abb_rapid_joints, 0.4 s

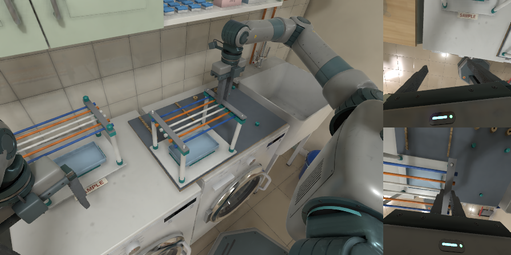R joints 101 49 -87 122 -77 96 91, 496 -230 235, -1 0 -100, -30 -95 0, 21. L joints 115 67 -102 107 -77 98 -140, 532 435 265, 0 0 -100, 0 -100 0, 128. Torso joints 729. Base. Camera 232 421 736, 37 -61 -70, -81 -58 7
T_ROB_R: MoveAbsJ [100.9,49.2,-86.7,121.8,-77.4,96.1,91.1], vmax, fine, tool0;
T_ROB_R: g_MoveTo 21.0;
T_ROB_L: MoveAbsJ [115.2,67.0,-102.1,106.6,-77.5,97.8,-140.4], vmax, fine, tool0;
T_ROB_L: g_MoveTo 128.0;
Set_torso [729.2];
Set_base [0.0,0.0,0.0];

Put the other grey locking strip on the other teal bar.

T_ROB_R: MoveAbsJ [100.4,49.2,-86.9,122.0,-77.9,95.7,91.2], vmax, fine, tool0;
T_ROB_R: g_MoveTo 16.2;
Set_base [-0.1,-0.1,0.0];
